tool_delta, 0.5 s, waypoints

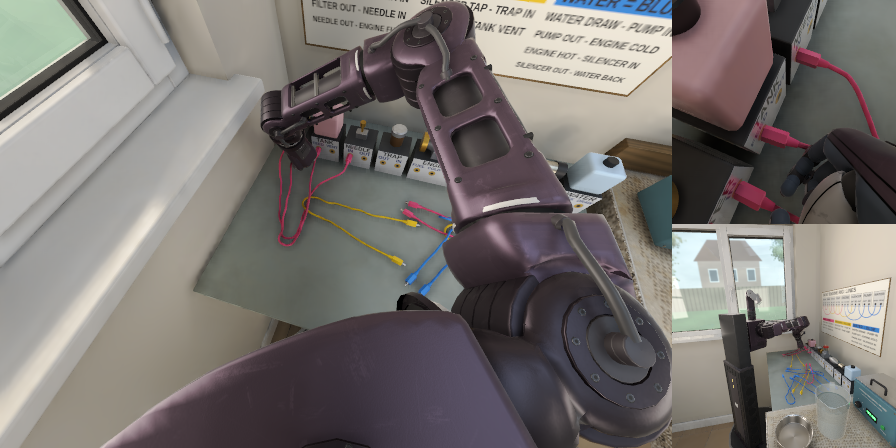R -103 476 464, -44 69 58, 71 66 -24, 6, tips 13 26 89, 15 51 91, 6 38 53, -8 36 47, -18 35 43. Base. Head -19 62. Camera 522, 0 88 47, 100 0 0

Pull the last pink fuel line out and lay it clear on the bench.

R460487451500501500502t500499500i499502500m500499508r500498506l500498505 B500500500 E501500
